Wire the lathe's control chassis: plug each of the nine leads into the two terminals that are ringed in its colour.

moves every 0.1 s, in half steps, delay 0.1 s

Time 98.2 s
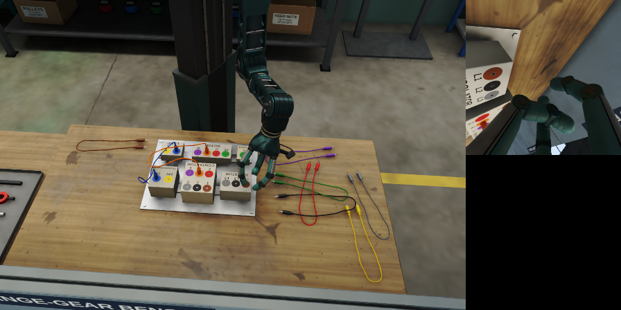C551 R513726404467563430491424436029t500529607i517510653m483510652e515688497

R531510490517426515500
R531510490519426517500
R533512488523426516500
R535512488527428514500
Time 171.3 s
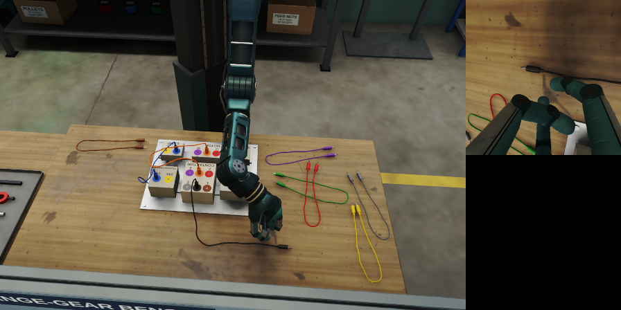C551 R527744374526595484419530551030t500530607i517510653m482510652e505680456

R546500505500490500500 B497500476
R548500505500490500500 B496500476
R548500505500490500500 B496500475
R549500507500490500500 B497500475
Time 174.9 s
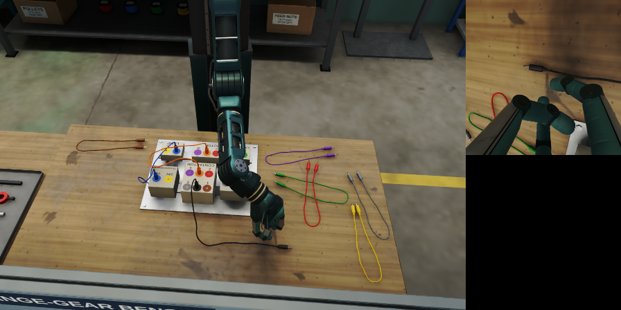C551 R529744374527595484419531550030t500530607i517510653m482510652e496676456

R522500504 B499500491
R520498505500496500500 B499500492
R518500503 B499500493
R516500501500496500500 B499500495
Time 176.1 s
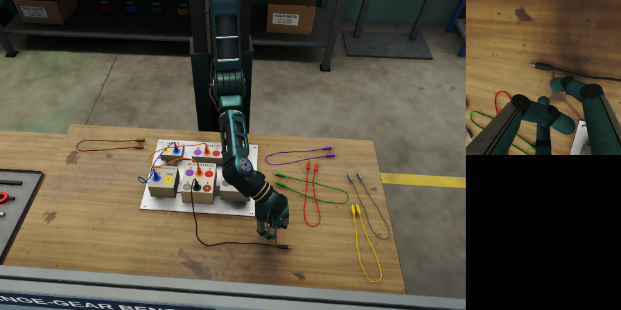C551 R532744375526595484418531548030t500530606i517510653m482510652e497676456

R505502514 B506500495
R505502518 B508500494
R507500522500498500500 B510500493
R510500523 B511500492
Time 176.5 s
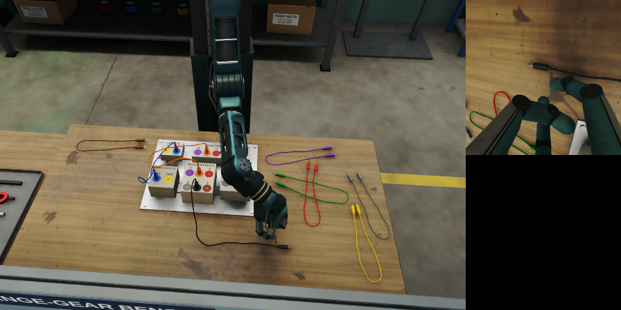C551 R531744375526595484418531549030t500530606i517510653m482510652e496678456

R514500525500496500500 B512500491
R514500529 B513500490
R516500531500496500500 B514500490
R518502535 B514500489
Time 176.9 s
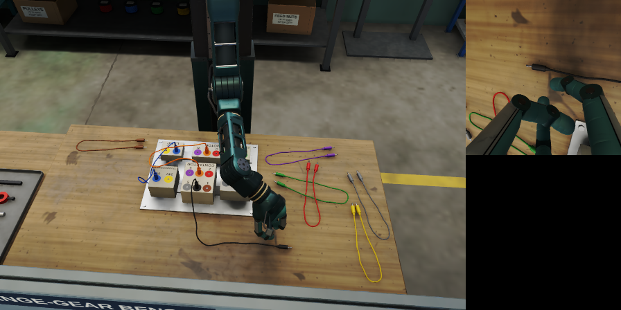C551 R530744375526595484418531549030t500530607i517510653m482510652e496681457

R520500535500496498500 B515500489
R519500539500496498500 B516500488
R521500539500496500500 B517500488
R521500539500494500500 B517500487
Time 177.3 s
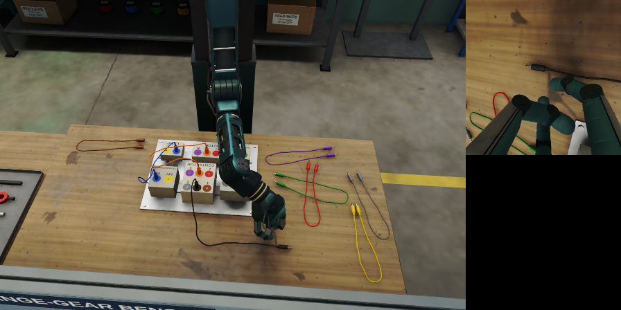C551 R530744375527595483419531549030t500530606i517510653m482510652e495684458

R523500539500494500500 B517500487
R523502541 B517500486
R523500541502496500500 B517500487
R523500541500494500500 B517500487
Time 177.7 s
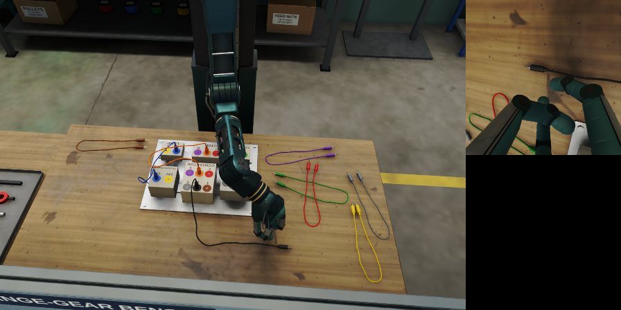C551 R529744374526595483419531550030t500530607i517510653m482510652e493686458

R525500538500494500500 B517500487
R525500538500494500500 B517500487
R523500537 B516500488
R523500537500496500500 B515500489
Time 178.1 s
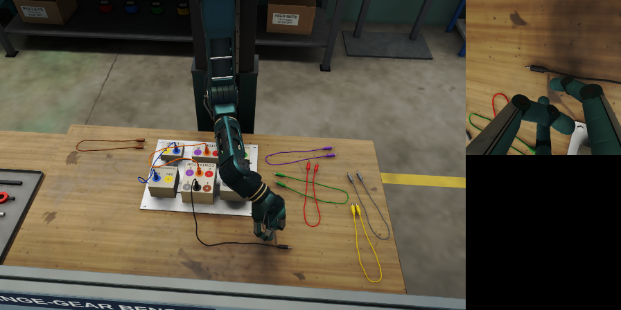C551 R530744374526595484419531549030t500530606i517510653m482510652e492687457

R522500535502494500500 B514500490
R520498531 B513500490
R518500529500496498500 B512500491
R518500527500496498500 B511500492
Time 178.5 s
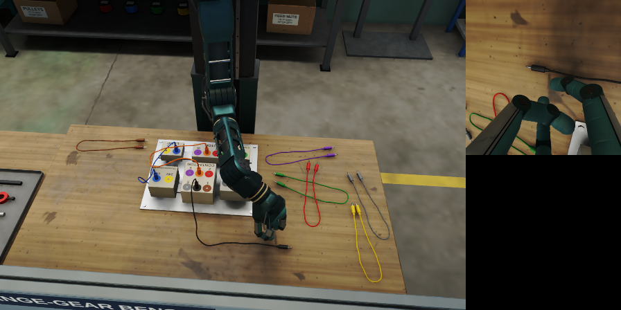C551 R530744374526595484419530550030t500530606i517510653m482510652e490688457

R516500523500496500500 B509500493
R515500519 B508500494
R513500517500498500500 B507500495
R511500515500496500500 B505500496
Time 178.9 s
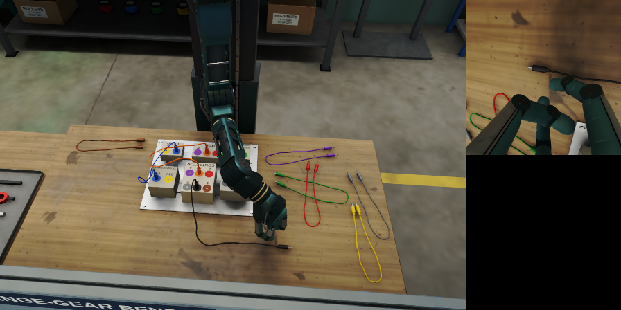C551 R531744374526595484419531549030t500530606i517510653m482510652e489689457

R509500511 B504500497
R507500508
R506500504500498500500
R504500502
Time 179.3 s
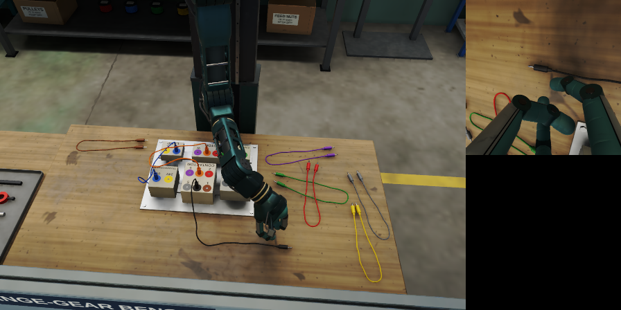C551 R531744374526595484418531549030t500530606i517510653m482510652e488689457

R504498502
hold
R500500500
hold
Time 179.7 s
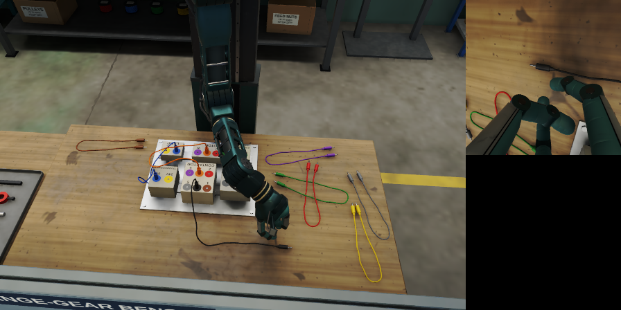C551 R532744375526595484418531548030t500530607i517510653m482510652e488689456

hold
R496502494504490498500
R489506491508476493500
R483510483505462482500
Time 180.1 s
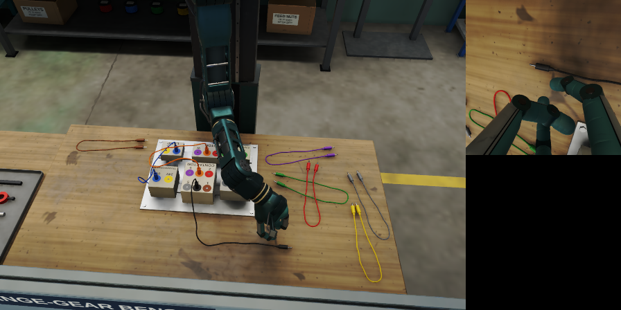C551 R532745374528595487416531544030t500530606i517510653m482510652e489689455

R479510481500454468500
R477508482489458459500
R479508485481470455500
R485506491482484465500
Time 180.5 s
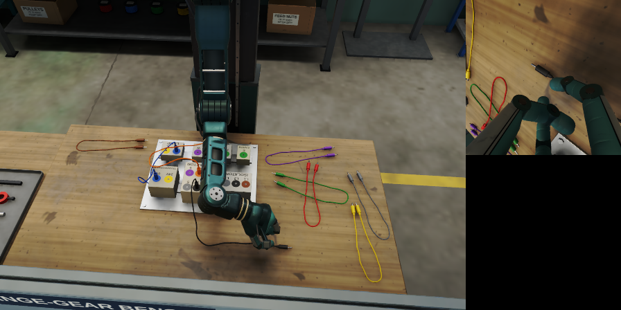C551 R528747371552585496416552518030t500530607i517510653m482510652e487686441

R492504495487492479500
R496502498493496490500
hold
R500502500
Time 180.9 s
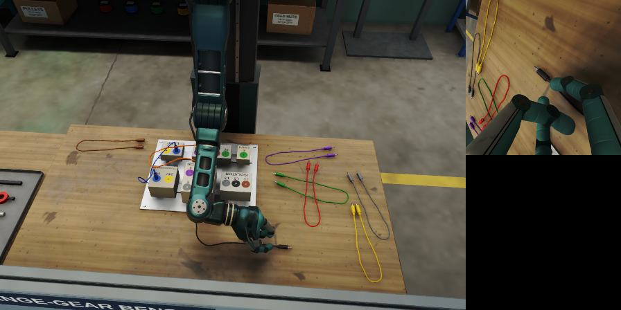C551 R527747370564576493424565508030t500530606i517510653m482510652e484684434

hold
Ri498499500m502499500
hold
hold
hold
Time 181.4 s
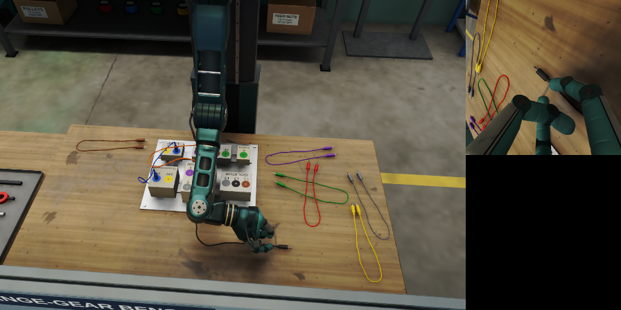C551 R527747370564576493424565508028t500530606i516509653m484509652e484684434

hold
hold
hold
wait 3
R510510499500502500500
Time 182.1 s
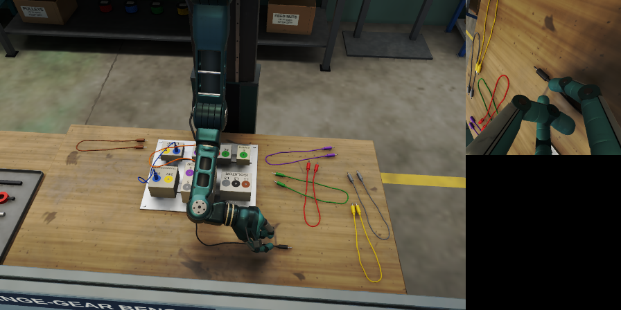C551 R527747370564576493424564508027t500530606i515509653m484509652e484684434

R520522497
R524526496
R520526497500500502500
R514524497
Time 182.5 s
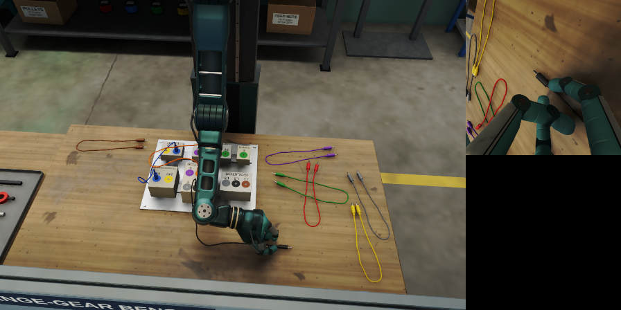C551 R530751369564576492424564509027t500530607i515509653m484509652e485684432

R508520499
R504514500
R502512502
R502510502i502501501m499500502
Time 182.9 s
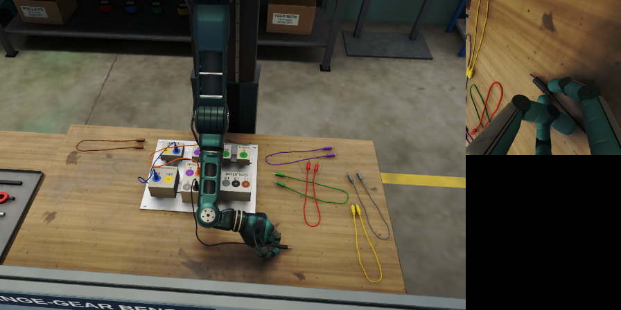C551 R532754369564577492424564509025t500530606i514508652m485508651e485682428

Ri504503502
Ri507504503
Ri509505503m496502503
Ri494497500m506497500
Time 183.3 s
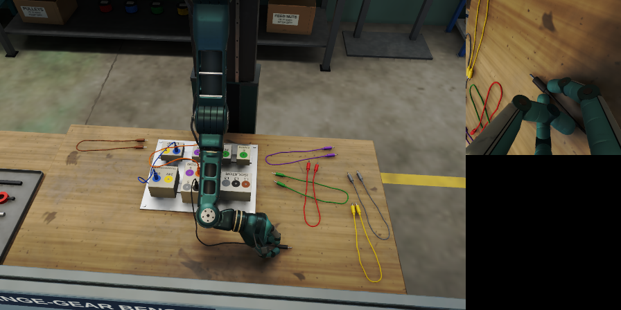C551 R532754369564577492424564509023t500530607i513508651m487507652e485682427

Ri488493493m512493493
Rm510494493
Ri494497496m505497496
Ri496498498m505498498
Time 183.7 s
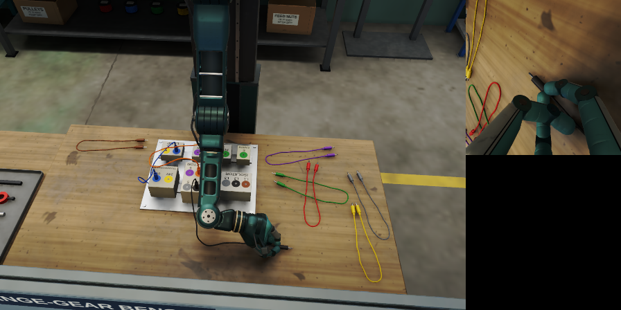C551 R532755369563577492424564509016t500530607i509505649m492505649e485682427

Rt500499497m504498498
Rt500499498i496498498m504498498
hold
hold
hold
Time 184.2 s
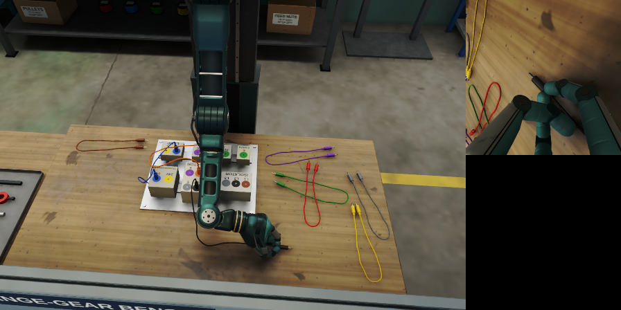C551 R532755369563577492424564509016t500529604i509505649m492505650e485682427

R502506502t500501502
R502510502
hold
R502508502
R502494500
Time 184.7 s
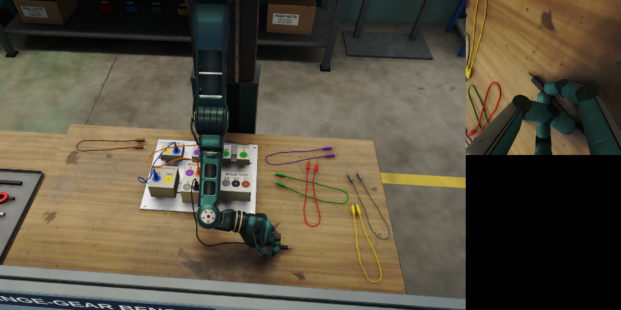C551 R532755369564577492424564509017t500530607i509505649m492505649e485681426

R500478502t500499498
R500464500i495497497m505497497
R498464502i493496496m507496496
R500476502i492495495m508495495
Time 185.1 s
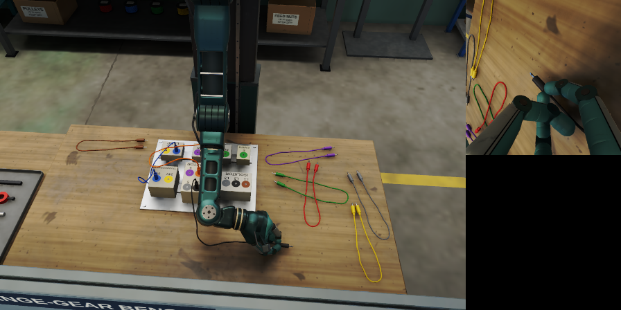C551 R532751369563577492423564509016t500529605i509505649m491505650e486684431

Ri491495495m509495495
Rt500501501i491495494m509495494
R500500498
hold
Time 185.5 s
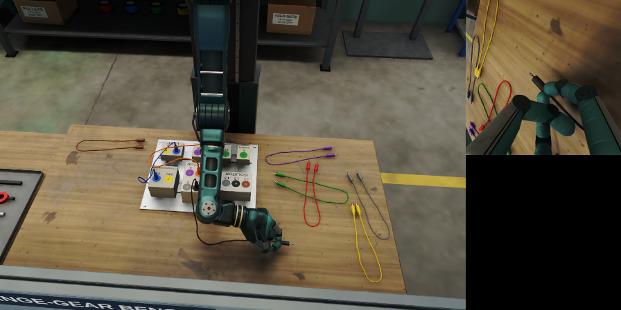C551 R532749369563577492423564509016t500529605i509505649m492505649e486684433

hold
R498488502
R498472502500498502500
R495450510505480514500
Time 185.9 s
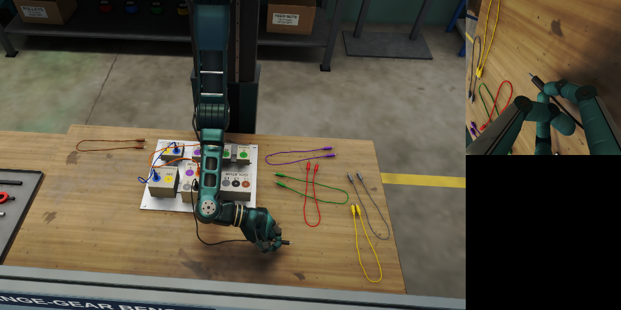C551 R532747369563577492423564509016t500530606i509505649m492504649e486684434

R491432521508458528500
R486426527507448542500
R486434531505448550500
R486442533495462550500
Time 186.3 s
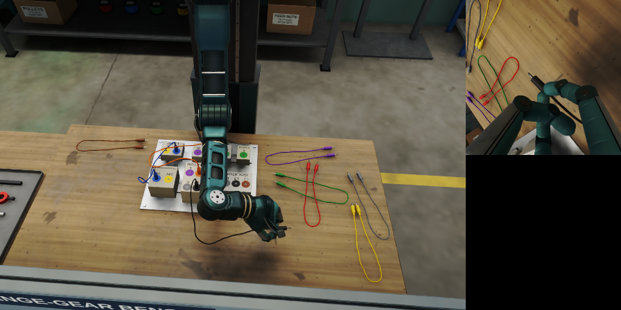C551 R529734374544589511412545488016t500530605i509505649m492504649e487684432

R484450535481478545500
R483460543469490540500
R481468547460494537500
R477476552455488539500
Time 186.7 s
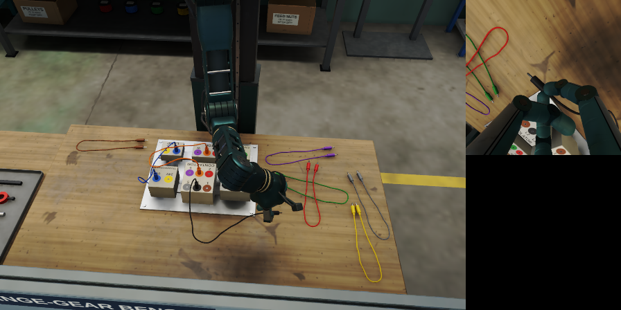C551 R525725382512599499405511470015t500530606i508505649m492504649e491686438

R476480554451480545500
R476486554451474549500
R476492554454470553500t500499499
R476496554460472555500t500499500
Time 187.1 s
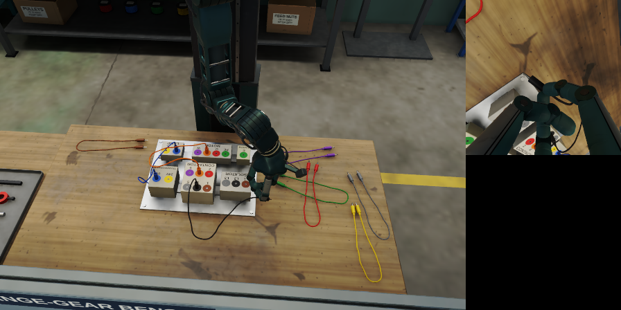C551 R519721392483592464414468460014t500530605i508504648m493504648e489689458

R477498552466476554500
R481502547471480552500t500500501
R487504547475486550500
R488506555479492548500t500500501
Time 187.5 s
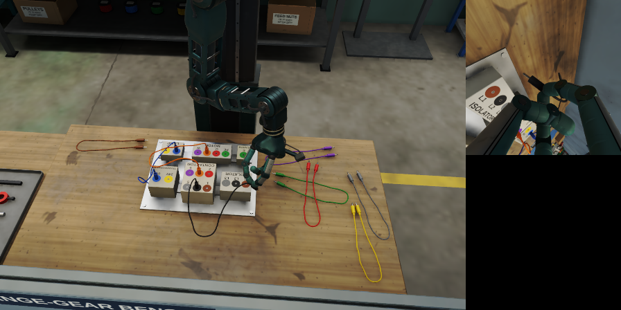C551 R514720402460569439441430460014t500529606i508504648m493504648e478688469

R480508562481500543500
R464524561491506541500
R452540553500510536500
R462546533504508522500
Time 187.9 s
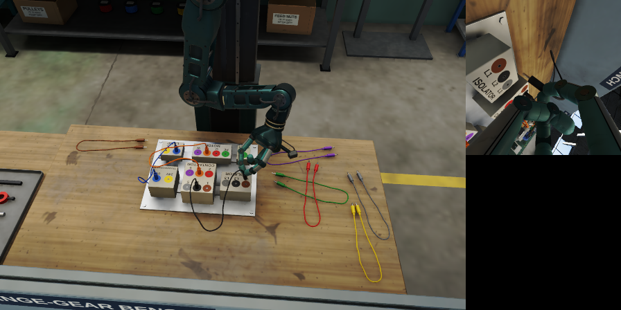C551 R507723414441546433466411468014t500529606i508504648m493504648e472687466

R485540511503504508500
R498526500
hold
hold
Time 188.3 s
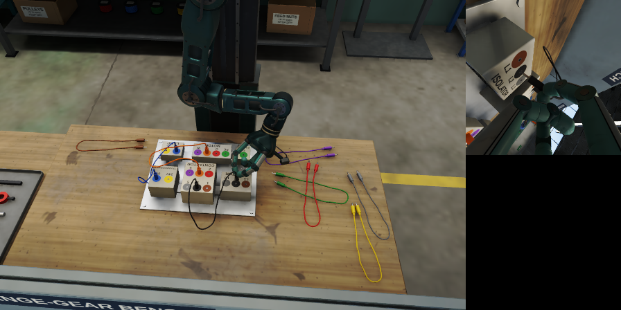C551 R504730417437543435472410468014t500529606i508504648m493504648e471687465

hold
hold
hold
hold
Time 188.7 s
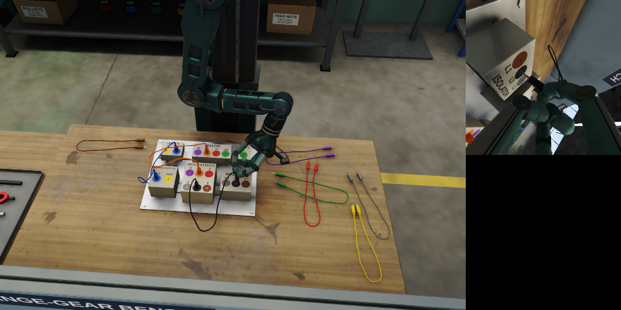C551 R504730417437543436471410468014t500529607i508504648m493504648e471687465

hold
hold
hold
hold
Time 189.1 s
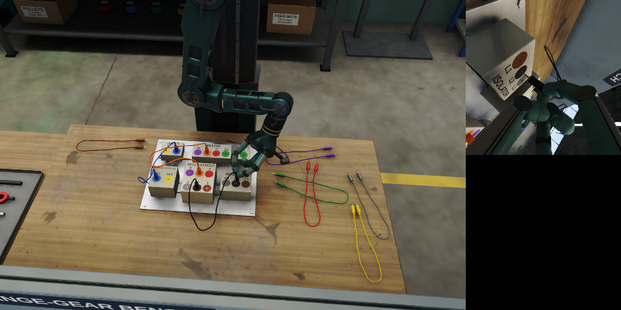C551 R504730417437543436471410468014t500529606i508504648m493504648e471687465

hold
hold
hold
hold
hold
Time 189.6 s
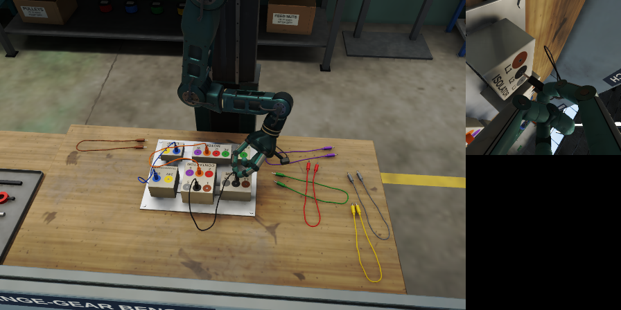C551 R504730417437543436471410468014t500529606i508504648m493504648e471687465

hold
hold
hold
hold
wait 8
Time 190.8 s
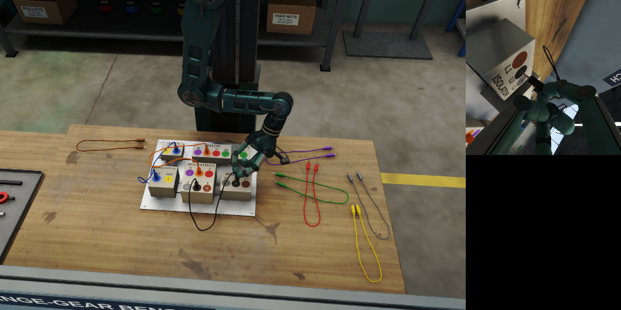C551 R504730417437543436471410468014t500529607i508504648m493504648e471687465

hold
R498502502492500507500
R496504504487500513500
R498506504489500511500
R500508502
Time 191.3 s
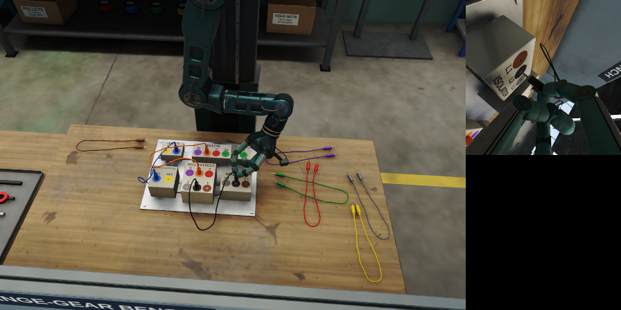C551 R503730417435536433476407473014t500529606i508504648m493504648e472687464

R500510500
R500512500
R498514500
R500512500
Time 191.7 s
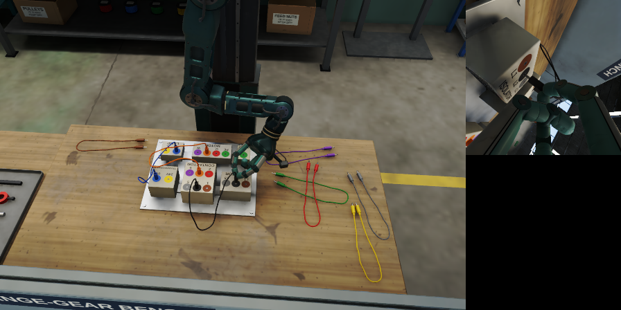C551 R503732417434534433477406474014t500529607i508504648m493504648e473688464

R500508500502500500500
hold
hold
hold
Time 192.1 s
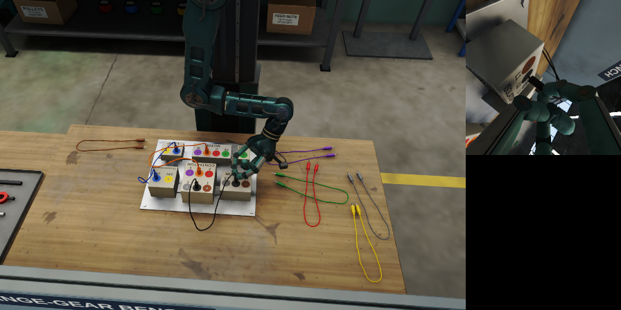C551 R503733417434535433477406474014t500529606i508504648m493504648e473688464

hold
R500502500
hold
Ri509505501m491505501
Ri509505499m491505499
Ri509505499m491505499
Rt500500498i507504502m493504502
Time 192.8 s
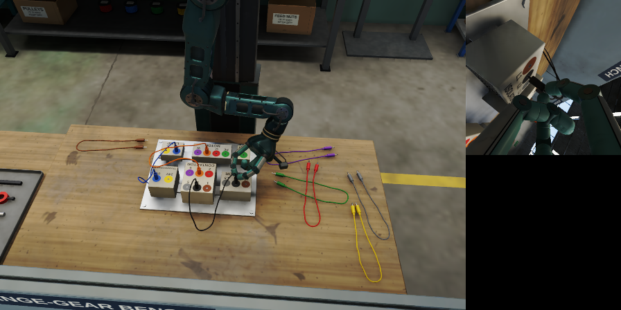C551 R503734417434535433477406474021t500529607i512507648m488507648e473688464

Ri502501504m497501504
Ri498499503m501500503
Ri497499503m502499503
Rt500500501
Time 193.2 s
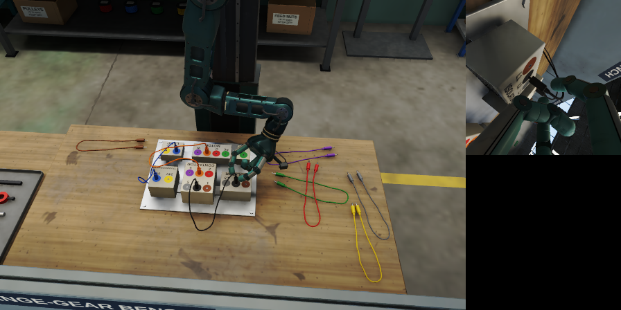C551 R503734417434535433477406474029t500529605i517510651m483510651e473688464

hold
Rt500500502
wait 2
R498498498
R498496494
R498496496
